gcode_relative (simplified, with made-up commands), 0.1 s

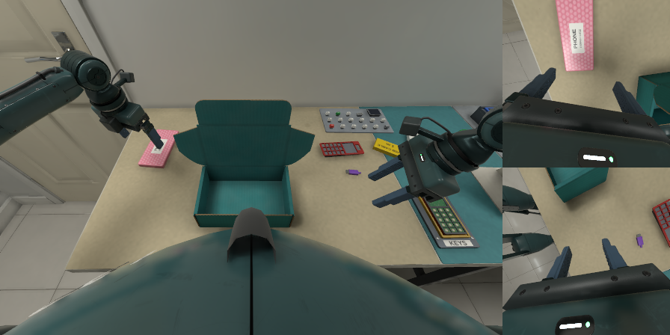R 345 -269 156, 9 41 -91, 98 -21 1, 57. L 528 306 126, 14 -5 -99, -36 -93 0, 107. Base. Head 0 52. Camera 104 0 537, 62 0 -79, 0 -100 0

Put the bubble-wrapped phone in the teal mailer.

T1 G91 G1 X-2.5 Y-4.4 Z1.7 A-0.1 B0.2 C2.5 S57.4
T2 G91 G1 X19.5 Y3.3 Z-8.5 A0.1 B-0.7 C4.7 S110.0
